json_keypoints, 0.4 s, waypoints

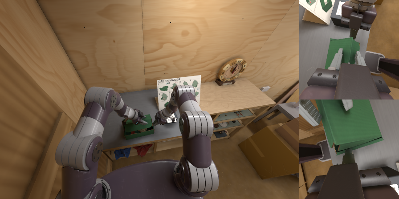R 462 -140 984, 4 50 -87, 100 -10 -1, 0. L 461 -62 1069, 12 -55 -83, -99 -5 -12, 41. Base. Camera 16 -14 1796, 66 -13 -74, -19 -98 0
{"right": {"points": [457.4, -200.1, 1088.0, 452.3, -139.4, 984.2, 472.2, -141.4, 984.0]}, "left": {"points": [445.8, 3.7, 1168.1, 430.5, -63.2, 1065.1, 490.8, -60.3, 1072.2]}, "base": [0.0, 0.0, 0.000]}

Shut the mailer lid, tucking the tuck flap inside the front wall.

{"right": {"points": [456.9, -198.3, 1080.7, 451.3, -139.2, 975.9, 471.6, -141.3, 975.7]}, "left": {"points": [429.0, 2.8, 1158.8, 433.0, -62.6, 1054.2, 488.3, -60.0, 1070.7]}, "base": [0.2, -0.2, 0.000]}
